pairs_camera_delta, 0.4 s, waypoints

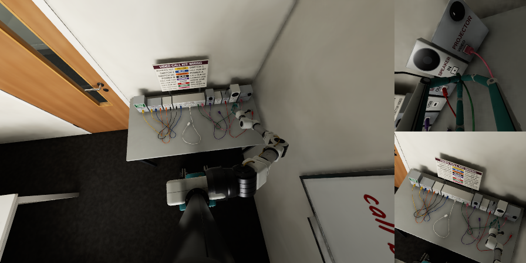R 367 -258 1335, -11 -67 73, 5 73 68, 6, tips 0 -9 199, 9 4 199, -8 3 199. Base. Camera 1202, -1 -36 -93

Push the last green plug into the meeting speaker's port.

position x=+0 y=-8 z=+1 rotation rx=-0.1 ry=-1.0 rz=-2.4 grip=-2 thumb thumb_x=+0 thumb_y=+0 thumb_z=+0 index index_x=-2 index_y=+0 index_z=-1 middle middle_x=+2 middle_y=+0 middle_z=+0 | base forward=+0 left=-1 turn_left=+0.0
